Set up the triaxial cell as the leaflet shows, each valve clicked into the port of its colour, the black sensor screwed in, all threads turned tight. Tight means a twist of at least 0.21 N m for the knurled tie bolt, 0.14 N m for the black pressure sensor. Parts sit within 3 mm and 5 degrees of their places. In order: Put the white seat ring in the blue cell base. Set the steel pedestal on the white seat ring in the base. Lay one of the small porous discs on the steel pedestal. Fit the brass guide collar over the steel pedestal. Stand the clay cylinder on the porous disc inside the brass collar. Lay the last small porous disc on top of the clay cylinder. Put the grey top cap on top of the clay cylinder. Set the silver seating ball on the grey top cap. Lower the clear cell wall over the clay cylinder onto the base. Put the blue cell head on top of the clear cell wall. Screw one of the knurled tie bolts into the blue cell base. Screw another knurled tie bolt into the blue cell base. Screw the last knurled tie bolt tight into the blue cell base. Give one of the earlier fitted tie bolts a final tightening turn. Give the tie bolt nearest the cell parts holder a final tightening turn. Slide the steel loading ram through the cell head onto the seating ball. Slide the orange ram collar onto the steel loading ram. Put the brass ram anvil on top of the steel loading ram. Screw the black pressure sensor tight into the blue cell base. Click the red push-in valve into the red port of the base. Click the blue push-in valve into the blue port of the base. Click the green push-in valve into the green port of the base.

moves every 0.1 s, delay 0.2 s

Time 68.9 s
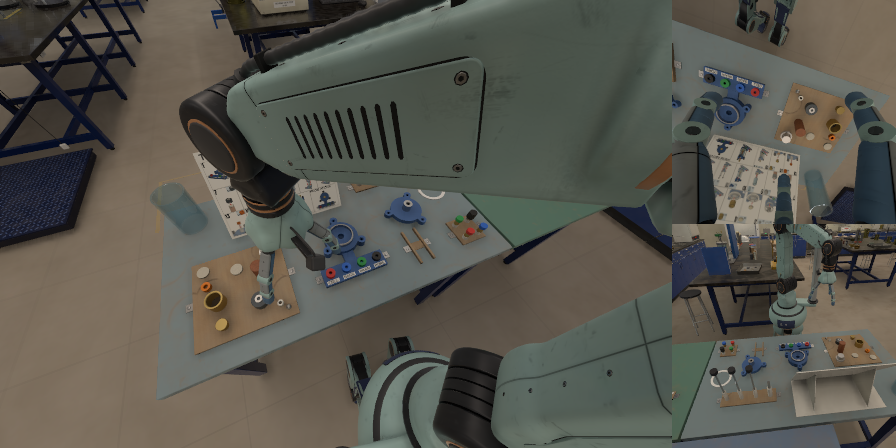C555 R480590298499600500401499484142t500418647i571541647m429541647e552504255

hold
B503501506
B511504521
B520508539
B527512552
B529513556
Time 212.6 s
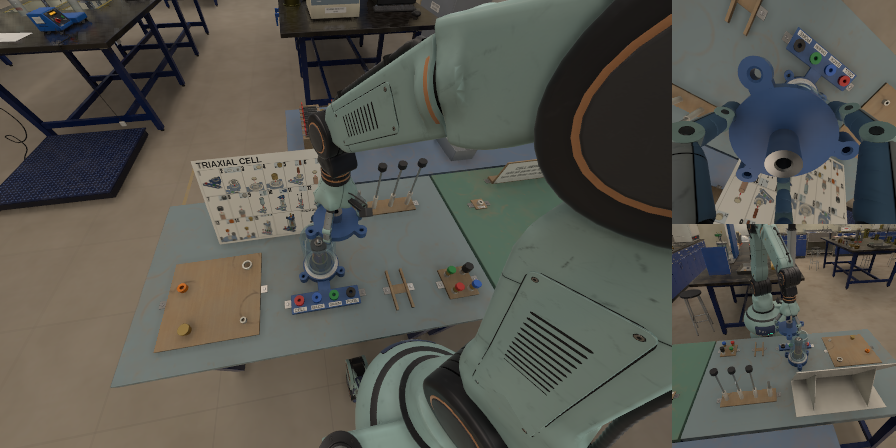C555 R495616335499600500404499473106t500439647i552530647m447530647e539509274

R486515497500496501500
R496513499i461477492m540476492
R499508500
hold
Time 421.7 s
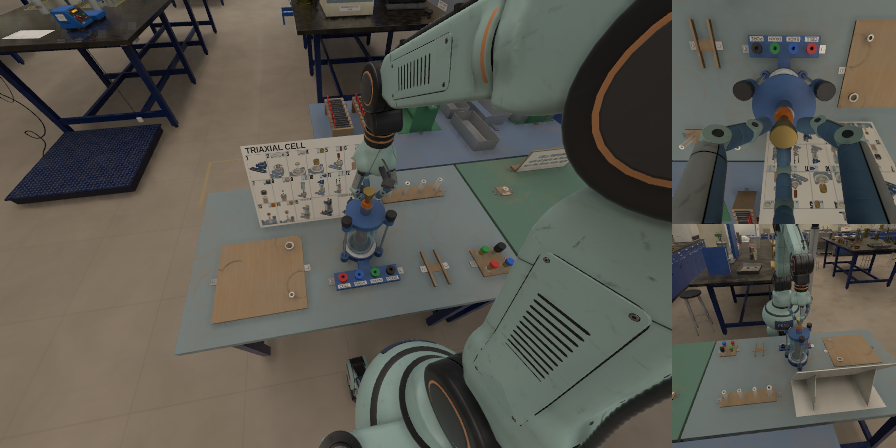C555 R522605352499600501406499535037t500473646i522514646m477513646e545508275

hold
Ri502500501
R500495500
R500486500
R504480500
R511478500500499500500
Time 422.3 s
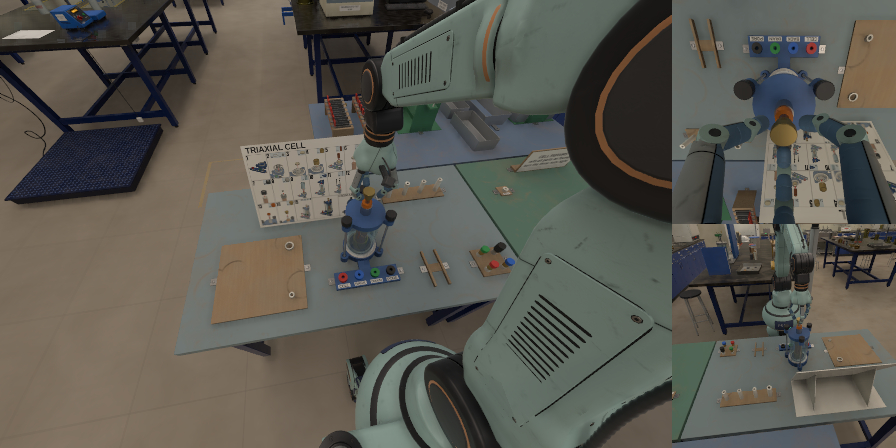C555 R522602352499600501406499535040t500472647i525514647m476514646e546508274

R523486499500498500500
R537501497500497500500
R545514497500496500500
R546521498500496500500
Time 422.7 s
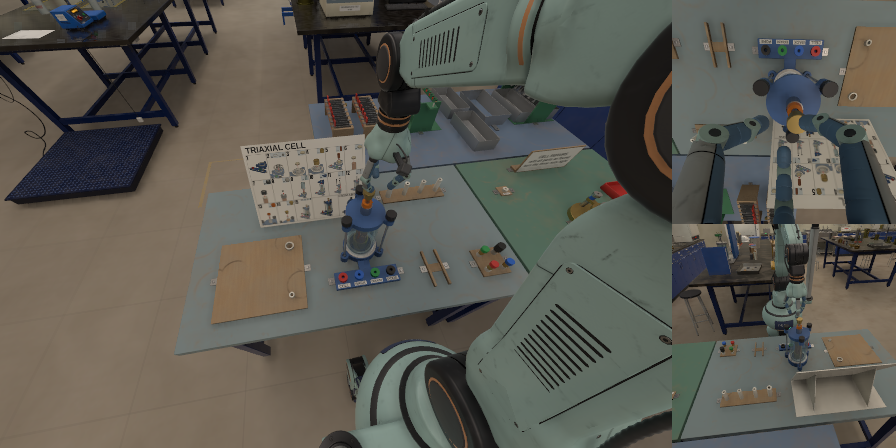C555 R532597351499600501405499532040t500472647i525514647m476514646e548507270

R547525498500496499500
R547526497500496499500
R546526497501496499500
R547526497501496499500
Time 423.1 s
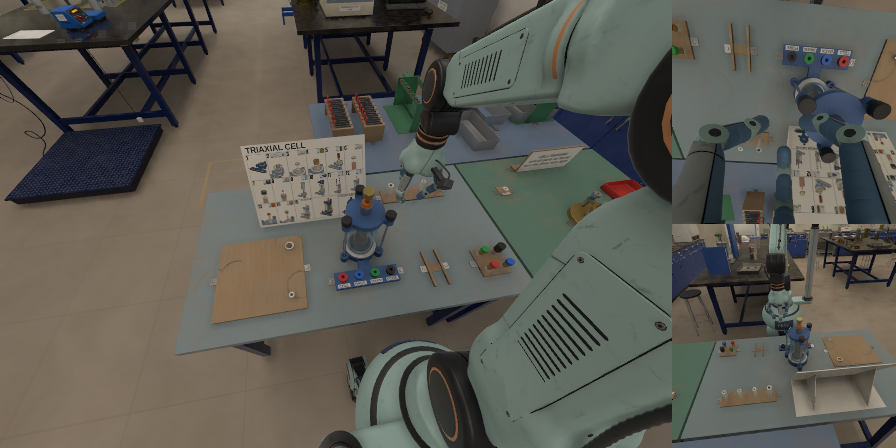C555 R552607350499600501404499526040t500472647i525514647m476514646e551507272

R547526497500496499500
R547526497500496499500
R546526498500497499500
R546527497500497499500
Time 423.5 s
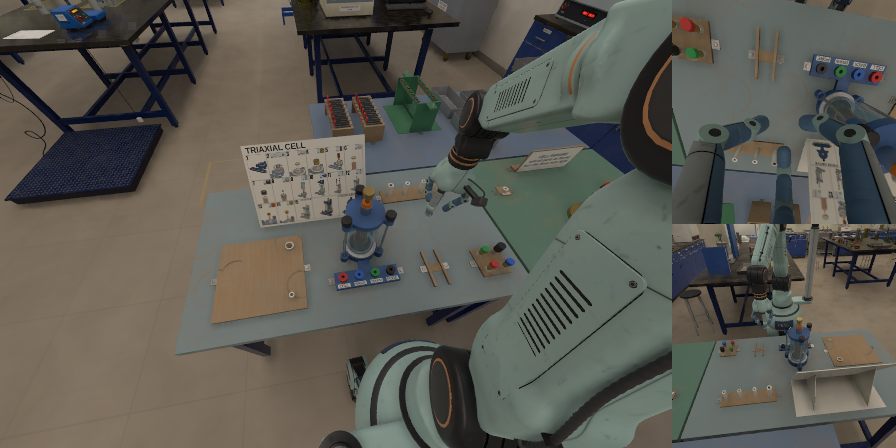C555 R573619349499600501402499520040t500472647i525514647m476514646e556509277

R546527497500496499500
R546526498500496499500
R546526498501496499500
R547527498501496500500
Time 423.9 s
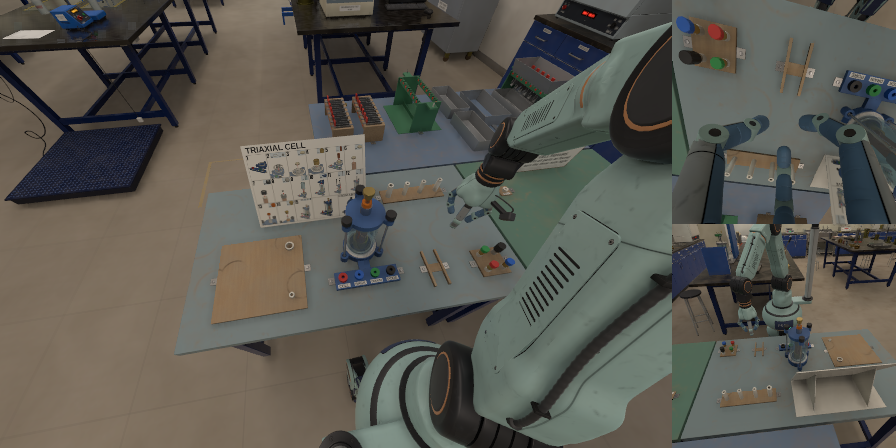C555 R594630348499600501401499515040t500472647i525514647m476514646e565513286

R547526498500496500500
R547526497500496499500
R546526497500496499500
R546527498500496499500
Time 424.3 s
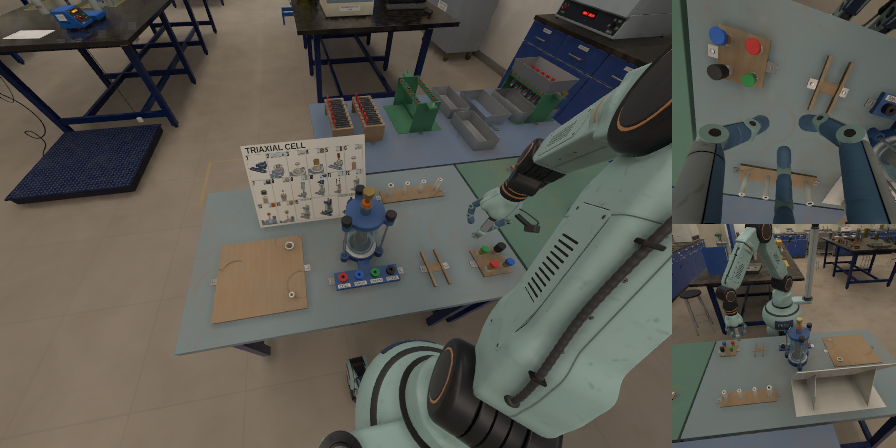C555 R614642347499600501400499509040t500472647i525514647m476514646e577521294

R546527498501496499500
R542526498501497499500
R534522498500498499500
R522517499500498499500
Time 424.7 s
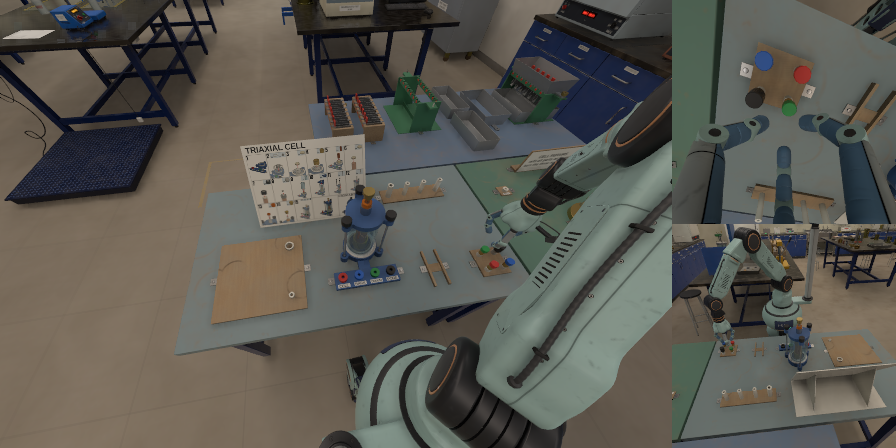C555 R634654346499600501400499503040t500472647i525514647m476514646e591531300

R512511500
hold
hold
hold
